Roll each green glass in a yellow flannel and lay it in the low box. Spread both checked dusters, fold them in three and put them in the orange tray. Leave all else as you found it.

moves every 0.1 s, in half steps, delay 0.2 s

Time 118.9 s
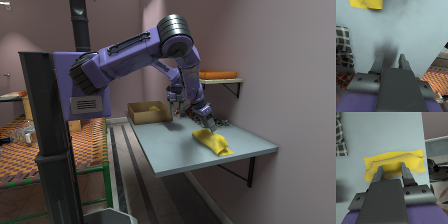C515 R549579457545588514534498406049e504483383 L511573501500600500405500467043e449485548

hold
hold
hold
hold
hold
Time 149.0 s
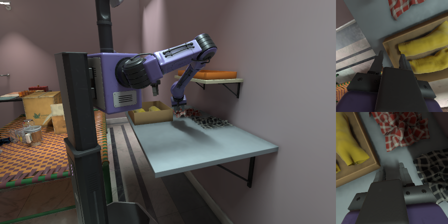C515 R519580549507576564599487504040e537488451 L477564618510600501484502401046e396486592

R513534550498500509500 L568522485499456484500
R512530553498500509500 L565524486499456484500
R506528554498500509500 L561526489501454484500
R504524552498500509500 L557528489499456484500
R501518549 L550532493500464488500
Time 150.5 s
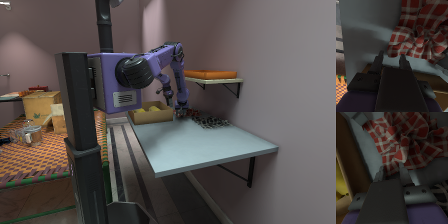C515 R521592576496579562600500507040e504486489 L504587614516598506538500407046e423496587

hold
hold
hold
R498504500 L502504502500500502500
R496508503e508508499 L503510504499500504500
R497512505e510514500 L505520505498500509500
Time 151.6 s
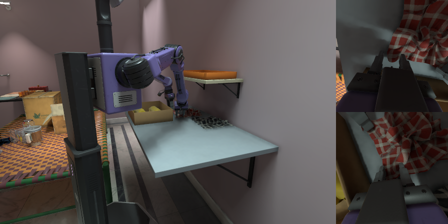C515 R521594577496579562600500507040e505489489 L505592615511599504537500407046e428501586

Re509506496 L500518500
L500514500
L500508500
hold
hold
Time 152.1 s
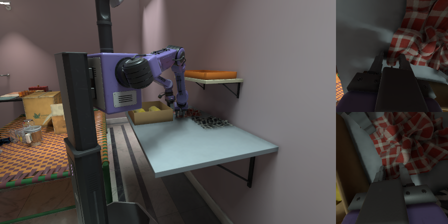C515 R521595578496578562600500507040e508491488 L505597615510599504537500407046e430504585

R500504500498500500490 L500502500500500500490
R500504500498500500490 L502502500
R500502500500500500490
L502502500
R500504500500500500503
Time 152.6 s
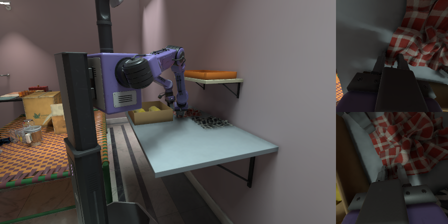C515 R521595578496579562600500507029e507491489 L505597615510599504538500407036e430504585

hold
hold
L500502500
R500502500500500500490 L500502500500500500490
R500502500500500502490
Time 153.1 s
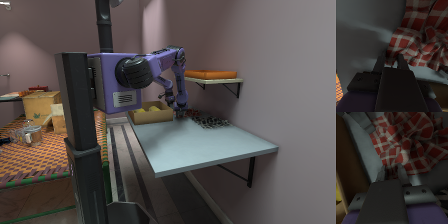C515 R521595578496579562600500507032e508491489 L505597615510599504537500407036e430504585

L500502500
hold
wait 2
R500504500498500500492 L500502500500500500490
L502502500500500500490
L502502500500500500490
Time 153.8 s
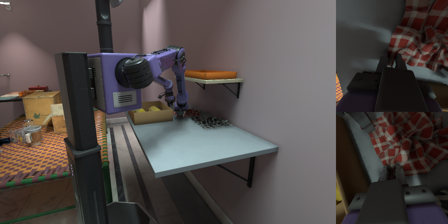C515 R521595578496578562600500506022e508491488 L505597615510599504537500407026e430504585

hold
hold
R500502498500498500494 L500502500500500500492
L500502500500500500492
hold
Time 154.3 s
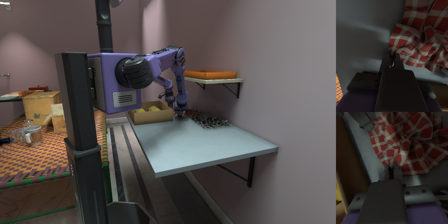C515 R521595578496579562600500506014e507491489 L505597615510599503537500407016e430504585

hold
hold
R500502500500500500495 L502502500500500500490
L502500498
hold
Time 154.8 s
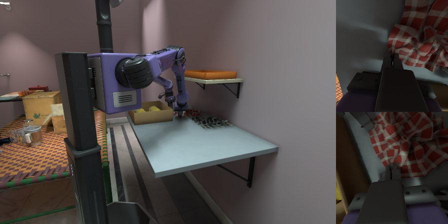C515 R521595577495579562600500507003e508491489 L505597614510599503537499407010e430504585

hold
hold
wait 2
Re487500508
hold
R500500500 L500498500
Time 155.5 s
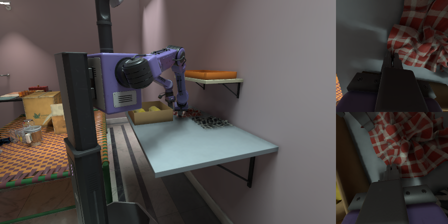C515 R521595577495578562600500507003e508491488 L505597614510599503537500407010e430504585

R502496498499500496500 L500492500502500500500
R501486496499500494500 L500482500502500498500
R501474492500498490500 L500470500503500495500
R499464486502498487500 L500458498503500493500
R496458480501498486500 L498450498502500491500
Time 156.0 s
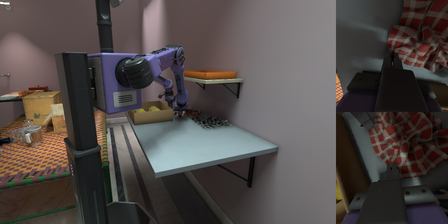C515 R521594577497579562600497507003e506488489 L505595614511599504538500407010e429502585

R496454476501496484500 L497444496504500491500e466464512
R493450471502494477500 L497438492504500489500e455458512
R490444467503492473500 L494432487506500487500
R484438460504492469500e573482421 L492428481505500485500
R480432457504492469500e546470432 L489426474505500485500
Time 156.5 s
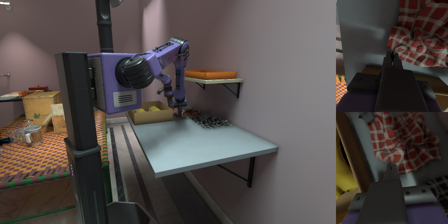C515 R520585572506578562598484510003e516482479 L504584613518598507538500407010e422493588

R475430452503490473500e524456443 L484426468505496485500
R470430447500486476500e507444448 L475428462505494485500
R465432441498484480500e494434448 L467432453505492485500
R464434436497482482500e484430448 L461434444507490484500
R465432433497482482500e476426446 L458432437508488486500
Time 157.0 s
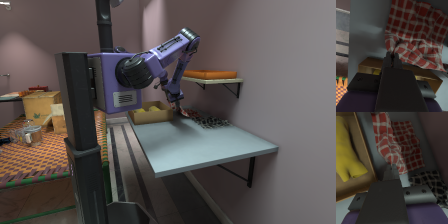C515 R515571562516575565592466518003e522473466 L501569607529595512540500408010e410481588

R469428432495482485500e463418444 L455430433506488489500
R475424433492484489500e442408442 L457426433503490493500
R482420434490486492500e414398443 L457422433501490496500
R484420436487486494500e370390447 L457418433502490498500
R489416441489486494500e400414433 L459418432502488498500
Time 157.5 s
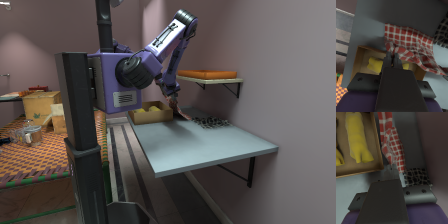C515 R509556549515575564586458530003e514456454 L492554594535592518547500412010e397468583

R492416447489488496500e471456412 L462420436502490500500
R495418450489488496500e537496393 L466422439502490500500
R499416449487486498500e568520386 L473418440500490500500
R503412449487486496500e563528389 L479414439500490498500e456478473
R503404451489486494500 L479406441502490498500e460498491
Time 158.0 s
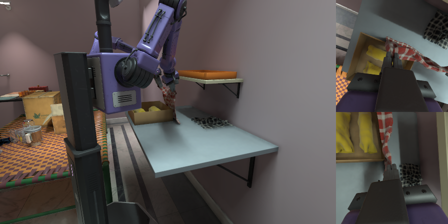C515 R507539538513579559581457540003e508447437 L485538581535591522553500415010e387459575

R501400453490488492500e538530408 L477402443502490498500e467514506
R502396457492488491500e542540419 L480396449504490497500e476518513
R507394460492488491500e548550432 L485394450504490497500e488516512
R513392461492488489500e541546446 L491392453504490497500e500510510
R515392463492490489500e527536460 L496392454502490498500e509506506
